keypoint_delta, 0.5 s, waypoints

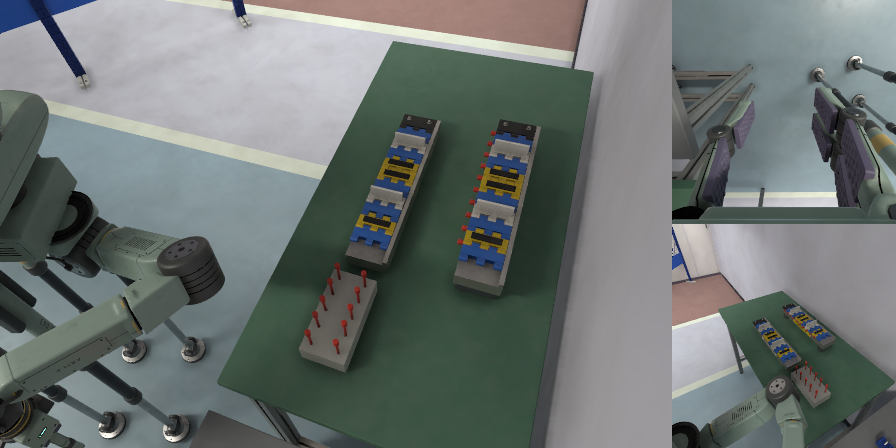R -597 949 220, 0 100 0, -93 0 38, 56. Base. Camera 1035, -8 81 58, 100 9 0

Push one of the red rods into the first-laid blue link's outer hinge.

R655467544485493489569502492 B500500500
